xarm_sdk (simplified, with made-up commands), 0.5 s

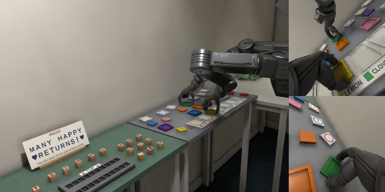R 643 3 17, 0 0 -100, 85 52 0, 57, tips 13 5 104, 20 75 105, 5 74 105, -9 34 55, -18 32 50. L 437 75 28, 0 0 -100, -100 1 0, 53, tips 14 -7 104, 20 -72 106, 5 -72 105, -8 -35 47, -19 -35 42. Base. Camera -230 1364 555, 64 -71 -29, -75 -66 -5
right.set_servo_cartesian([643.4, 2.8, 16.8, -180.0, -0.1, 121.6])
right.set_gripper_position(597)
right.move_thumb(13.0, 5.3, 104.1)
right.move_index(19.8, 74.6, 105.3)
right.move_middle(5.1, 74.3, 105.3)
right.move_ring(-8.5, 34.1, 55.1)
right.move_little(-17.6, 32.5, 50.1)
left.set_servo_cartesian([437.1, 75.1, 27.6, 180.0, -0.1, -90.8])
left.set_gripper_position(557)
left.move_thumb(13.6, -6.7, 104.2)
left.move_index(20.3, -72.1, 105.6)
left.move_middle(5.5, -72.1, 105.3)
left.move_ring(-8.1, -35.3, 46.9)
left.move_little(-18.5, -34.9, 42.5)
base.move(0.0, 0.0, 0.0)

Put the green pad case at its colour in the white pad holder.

right.set_servo_cartesian([642.8, 2.8, 15.0, -180.0, -0.1, 121.6])
right.set_gripper_position(404)
right.move_thumb(13.7, 27.1, 102.4)
right.move_index(19.0, 63.3, 105.2)
right.move_middle(5.1, 63.3, 104.1)
right.move_ring(-8.4, 34.0, 51.3)
right.move_little(-16.8, 33.1, 46.7)
left.set_servo_cartesian([436.7, 74.0, 25.9, 180.0, -0.1, -90.8])
left.set_gripper_position(403)
left.move_thumb(14.7, -26.4, 101.6)
left.move_index(18.7, -61.7, 104.4)
left.move_middle(5.2, -62.8, 104.0)
left.move_ring(-8.2, -35.0, 47.3)
left.move_little(-18.2, -34.9, 42.3)
base.move(0.1, 0.0, 0.0)
